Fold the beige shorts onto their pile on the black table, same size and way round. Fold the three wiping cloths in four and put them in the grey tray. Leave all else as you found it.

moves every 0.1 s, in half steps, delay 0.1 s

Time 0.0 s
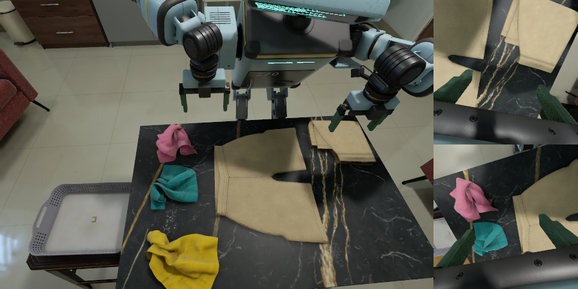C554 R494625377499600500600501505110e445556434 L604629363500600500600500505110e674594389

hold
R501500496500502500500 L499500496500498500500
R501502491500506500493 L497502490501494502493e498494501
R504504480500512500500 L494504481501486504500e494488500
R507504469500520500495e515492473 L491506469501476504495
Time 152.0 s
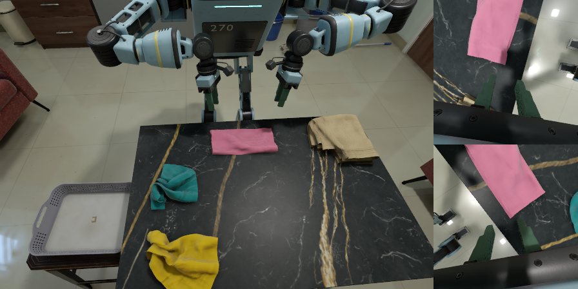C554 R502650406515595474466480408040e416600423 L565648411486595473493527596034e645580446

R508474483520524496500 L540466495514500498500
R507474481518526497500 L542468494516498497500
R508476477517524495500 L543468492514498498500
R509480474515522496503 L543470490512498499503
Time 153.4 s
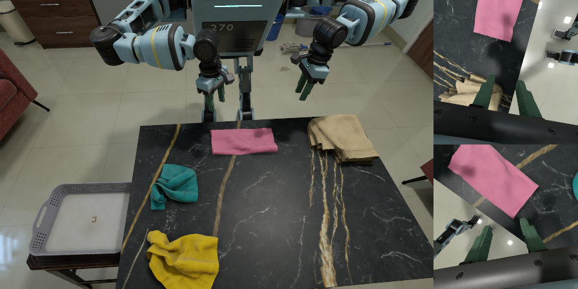C554 R505643398514599490440500420049e422597419 L579638409488598487493512599037e652576455

R523504487504518501500
R532508482505526503503e541496482
R536512479505530503500
R536516479507530502500
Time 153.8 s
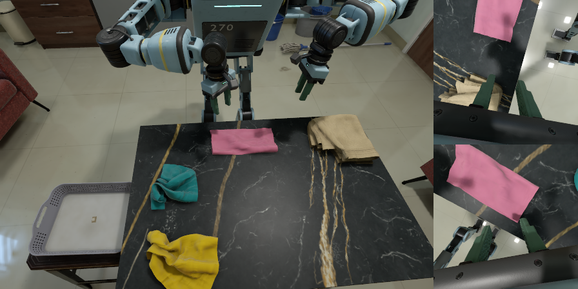C554 R511644395511599491427502432052e430597416 L579638409488598488493512599037e652576455

R534520482507530502500
R535522484507530502500
R535524484504532501500
R533526484504532501500
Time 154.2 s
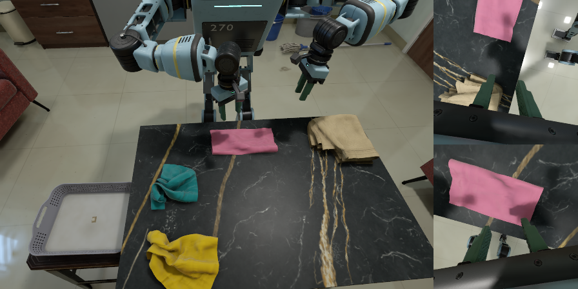C554 R518649391508599493413503450052e439599414 L579638409488598487493512599037e652576455

R532528487507532502500
R530530487507530502500
R528532488506530505500
R526538490506530505500
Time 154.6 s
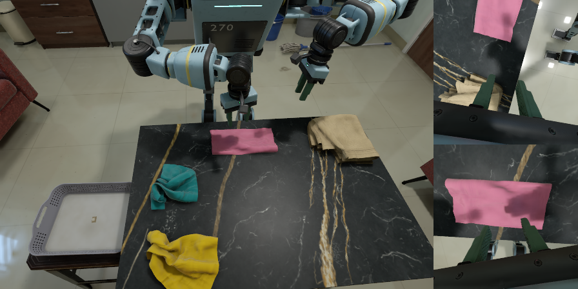C554 R525655388504600497404503472052e448603412 L579638409488598487493512599037e652576455

R525542493506530505500
R523542493504528505500
R517534495504520505500
R510524497503512503500
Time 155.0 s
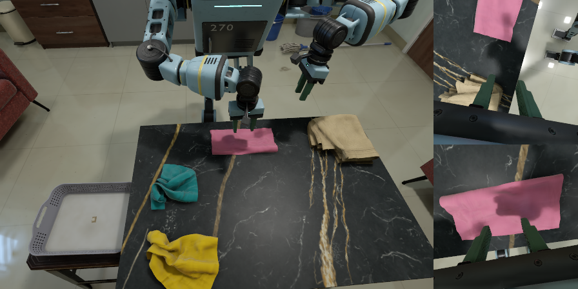C554 R529664387500600500400500491052e457607413 L579638409488598487493512599037e652576455

R504510499
hold
hold
R499504498
R499512498
